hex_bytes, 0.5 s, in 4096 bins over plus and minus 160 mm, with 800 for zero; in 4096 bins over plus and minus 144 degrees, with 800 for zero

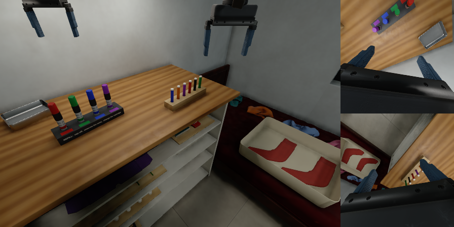R 172 138 514, 0 100 0, -100 0 -1, 110. L -384 101 600, 0 100 0, -100 0 -1, 110. Base. Camera 437, 0 59 80, 100 0 0

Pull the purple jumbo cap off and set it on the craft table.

8548C181B7F684584E5D18097A28568017F9880529800800800
